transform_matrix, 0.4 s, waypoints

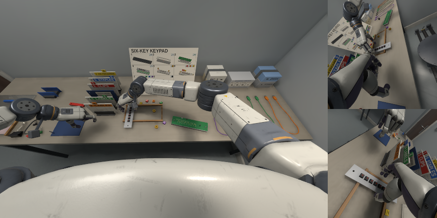R 477 218 49, 0 0 -100, -1 100 0, 61, tips 15 9 125, 24 85 126, 6 85 125, -10 40 66, -21 39 60. L 360 410 92, 0 -1 -100, -43 90 -1, 41, tips 15 -9 117, 15 -85 118, 7 -44 74, -10 -40 66, -22 -39 59. Base. Head 0 58. Camera 119 0 628, 53 0 -85, 0 -100 0
right matrix: -1.000 -0.009 0.000 0.477 -0.009 1.000 -0.002 0.218 0.000 -0.002 -1.000 0.049; gripper: 0.061; thumb: 0.015 0.009 0.125; index: 0.024 0.085 0.126; middle: 0.006 0.085 0.125; ring: -0.010 0.040 0.066; little: -0.021 0.039 0.060
left matrix: -0.903 -0.429 0.003 0.360 -0.429 0.903 -0.006 0.410 0.000 -0.007 -1.000 0.092; gripper: 0.041; thumb: 0.015 -0.009 0.117; index: 0.015 -0.085 0.118; middle: 0.007 -0.044 0.074; ring: -0.010 -0.040 0.066; little: -0.022 -0.039 0.059
base: 0.000 0.000 0.000
head: 0.001 1.013

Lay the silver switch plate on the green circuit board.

right matrix: -1.000 -0.018 0.001 0.477 -0.018 1.000 -0.002 0.218 -0.001 -0.002 -1.000 0.021; thumb: 0.015 0.009 0.124; index: 0.023 0.084 0.126; middle: 0.007 0.086 0.125; little: -0.020 0.039 0.059
left matrix: -0.903 -0.429 0.003 0.360 -0.429 0.903 -0.006 0.409 0.000 -0.007 -1.000 0.092; middle: 0.007 -0.043 0.074; ring: -0.010 -0.041 0.065; little: -0.021 -0.040 0.059
base: 0.000 0.001 0.000
head: 0.015 1.011
